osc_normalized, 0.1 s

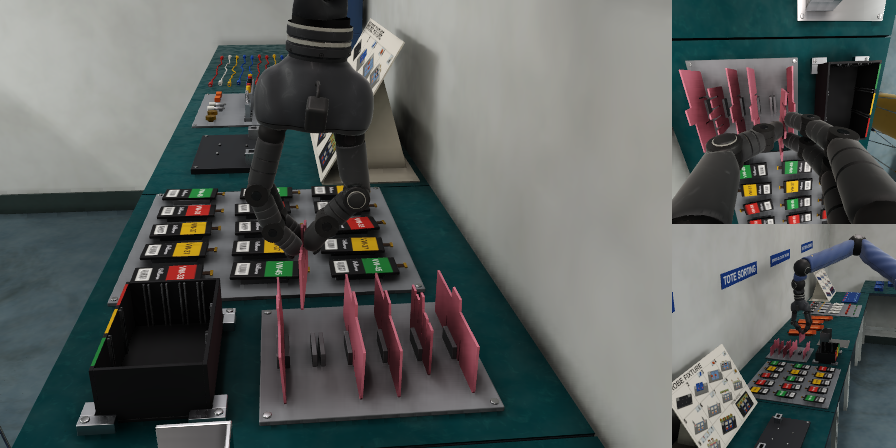R 671 -406 148, -9 3 -100, -95 28 10, 0, tips 0 -11 176, 15 9 178, -15 9 178. Camera 535 -1006 416, 25 89 -39, 96 -27 0

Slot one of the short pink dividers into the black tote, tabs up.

[-0.043, 0.015, -0.003, 0.001, -0.002, -0.118, 1.00, 0.000, 0.000, 0.000, 0.000, 0.000, 0.000, 0.000, 0.000, 0.000]
